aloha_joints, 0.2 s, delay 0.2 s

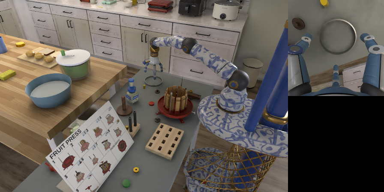R joints 15 66 -12 45 13 70 35, 659 -213 867, 0 2 -100, 51 -86 -2, 134, tips 0 -74 147, 65 38 147, -65 38 147. Torso joints 534. Base. Camera 73 1051 1703, 38 -70 -61, -88 -47 -1
[0.268, 1.157, -0.215, 0.783, 0.223, 1.227, 0.607, 0.94, 0.000, -0.074, 0.147, 0.065, 0.038, 0.147, -0.065, 0.038, 0.147, 0.534, 0.000, 0.000, 0.000]

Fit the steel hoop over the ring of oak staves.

[0.270, 1.209, -0.210, 0.776, 0.227, 1.171, 0.606, 1.00, 0.000, -0.083, 0.147, 0.071, 0.041, 0.146, -0.071, 0.041, 0.146, 0.534, 0.000, 0.000, 0.000]
